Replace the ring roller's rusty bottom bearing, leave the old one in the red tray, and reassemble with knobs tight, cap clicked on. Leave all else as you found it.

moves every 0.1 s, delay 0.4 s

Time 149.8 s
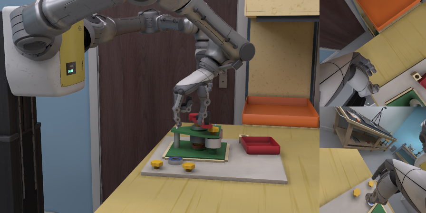C511 R521563551499600499406499466030t513519634i516582635m507547580r489544571e489472517 L541558670488570430488429431033t515474634i526424636m507425635r489457572e482498752

R518503537500505499500
R511512524
R505520512
R501521504501501500500
R498515500501502500500
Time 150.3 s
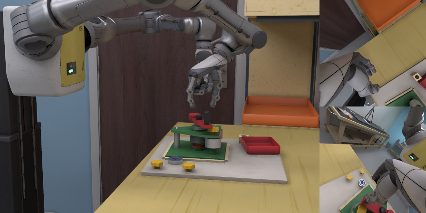C511 R532559573498600499403498475030t513519634i516582635m507547580r489544571e497476535 L541559670488570430488429431033t515474634i526424636m507425635r489457572e483498752

R492508499500510499500
R486502498500520499500
R479499498500531500500
R474499500501538500500e485496462
R471499505501545500500e480493457
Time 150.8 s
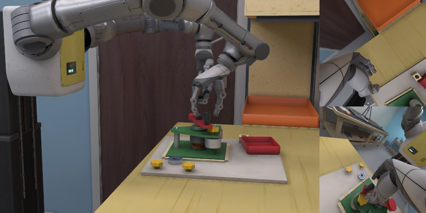C511 R533567577498600499402498482030t513519634i516582635m507547580r489544571e499482537 L541559670488570430488429431033t515474634i526424636m507425635r489457572e483498752

R470499511501549500500t500501500e476492455
R471499517501551500500e475492458
R474499521501551500500t500502500e475491464
R480499523502548500500e478491472
R486499523502543500500
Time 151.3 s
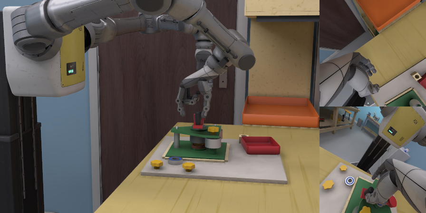C511 R521567579499600500413499549031t513518634i516582635m507547580r489544571e491478518 L541558670488570430488429431033t515474634i526424636m507425635r489457572e482498752

R491499519502536500500
R494498516502528499500
R496494509501516499500t500502500
R498488504
R500481500501503500500t500501500
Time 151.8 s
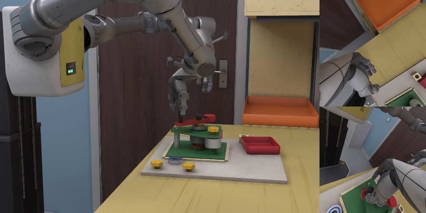C511 R512567590499600501475499597030t513519634i516582635m507547580r489544571e481472506 L541558670488570430488429431033t515474634i526424636m507425635r489457572e482498752

R502478498501506500500
R506484495500515500500
R512492492500525500500t500499500
R519497490500537499500
R524499488500547499500
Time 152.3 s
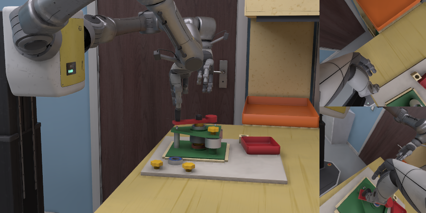C511 R512560593500600502493498600029t514520634i516582635m507547580r489544571e477466505 L541559670488570430488429431033t515474634i526424636m507425635r489457572e482498752

R527499487500553500500
R529498487500556499500
R530498486499557499500
R530499485499557499500e512474556
R527503486498552498500e516492543
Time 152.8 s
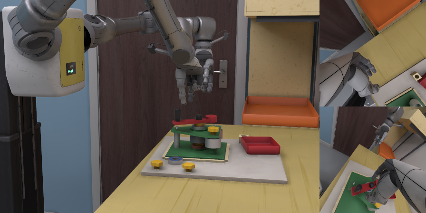C511 R523559588500600502558498581029t513519634i516582635m507547580r489544571e473453510 L541558670488570430488429430033t515474634i526424636m507425635r489457572e482498752

R521509487498543499500e520509526
R513520490498530499500e524526509
R507530494499518499500e527540495
R503537497499509499500e526550485
R500537499e522551481
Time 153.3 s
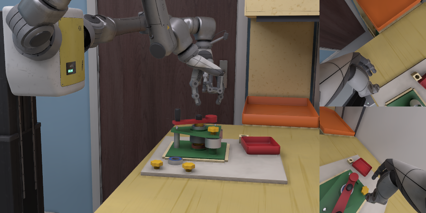C511 R538560581502600501600498501030t513519634i516582635m507547580r489544571e478443531 L541559670488570430488429431033t515474634i526424636m507425635r489457572e483498752

R498528500e515542483
R498517500e509528489
R498507500e504514495
hold
hold
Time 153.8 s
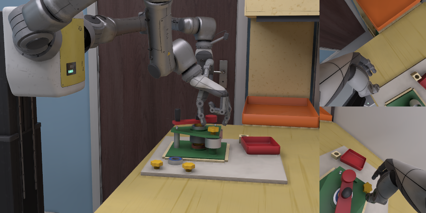C511 R540576580502600499599498484030t513519634i516582635m507547580r489544571e489465524 L541559670488570430488429430033t515474634i526424636m507425635r489457572e483498752

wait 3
R499500499
R499499498
hold
R499499499
hold
